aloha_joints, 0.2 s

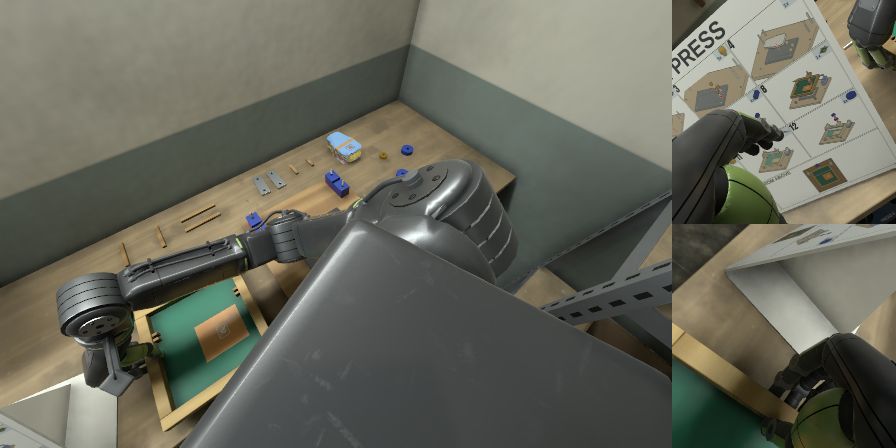R joints 42 2 -60 95 41 -86 -1, 379 108 841, -7 -18 -98, 33 92 -20, 15, tips 17 31 124, 24 61 126, 4 61 124, -12 59 122, -28 58 109. L joints -15 52 36 133 74 -88 -5, 331 358 968, -1 -1 -100, -91 42 0, 96, tips 15 12 123, 21 -106 124, 4 -106 125, -13 -107 122, -28 -104 102. Torso joints 428. Base. Head -57 57. Camera 59 -56 1383, 29 -46 -84, -84 -54 0
[-0.266, 0.905, 0.630, 2.315, 1.289, -1.544, -0.080, 1.00, 0.015, 0.012, 0.123, 0.021, -0.106, 0.124, 0.004, -0.106, 0.125, -0.013, -0.107, 0.122, -0.028, -0.104, 0.102, 0.739, 0.040, -1.052, 1.661, 0.714, -1.505, -0.013, 0.16, 0.017, 0.031, 0.124, 0.024, 0.061, 0.126, 0.004, 0.061, 0.124, -0.012, 0.059, 0.122, -0.028, 0.058, 0.109, 0.428, 0.000, 0.000, 0.000, -0.999, 1.001]

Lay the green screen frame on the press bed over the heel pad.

[-0.267, 0.905, 0.631, 2.316, 1.289, -1.545, -0.080, 1.00, 0.015, 0.012, 0.123, 0.021, -0.106, 0.124, 0.004, -0.106, 0.125, -0.013, -0.107, 0.122, -0.028, -0.104, 0.102, 0.793, 0.018, -1.020, 1.694, 0.751, -1.590, 0.020, 0.00, 0.020, 0.068, 0.106, 0.020, 0.040, 0.117, 0.004, 0.052, 0.121, -0.012, 0.054, 0.119, -0.027, 0.059, 0.109, 0.428, 0.000, 0.000, 0.000, -0.999, 0.999]
